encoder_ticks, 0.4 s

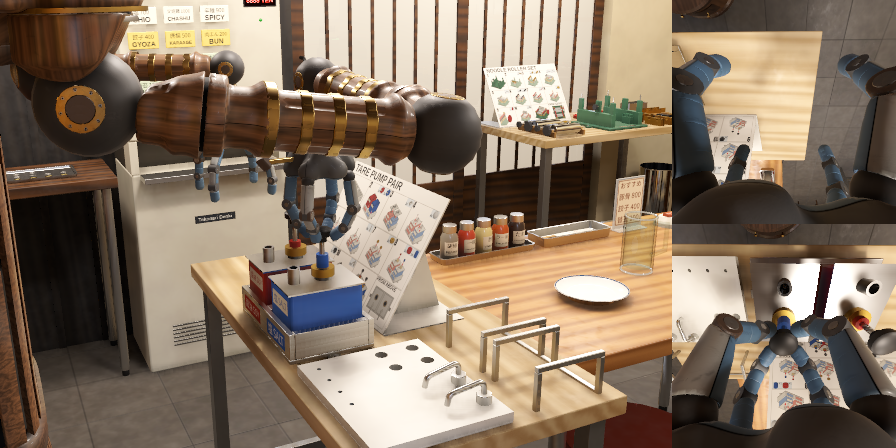R joints 16 82 -88 113 83 -95 51, 520 91 208, 0 0 -100, 71 71 0, 34, tips 0 -27 178, 26 0 178, 0 27 178, -27 -1 178. L joints 93 87 -93 116 86 -88 -23, 498 570 194, 1 -1 -100, -70 71 -1, 176, tips 0 98 179, 97 0 179, 0 -98 179, -98 0 179. Torso joints 323. Base. Camera -26 -1191 639, 39 87 -29, 91 -42 -2
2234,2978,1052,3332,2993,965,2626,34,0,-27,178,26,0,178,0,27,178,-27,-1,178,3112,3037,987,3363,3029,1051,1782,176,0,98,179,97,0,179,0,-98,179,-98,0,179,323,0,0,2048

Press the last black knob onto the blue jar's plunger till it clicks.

2235,2978,1053,3332,2992,965,2625,43,0,-33,178,33,0,178,0,32,178,-33,-1,178,3112,3037,987,3363,3029,1051,1782,176,0,98,179,98,0,179,1,-98,179,-98,1,179,323,0,0,2048
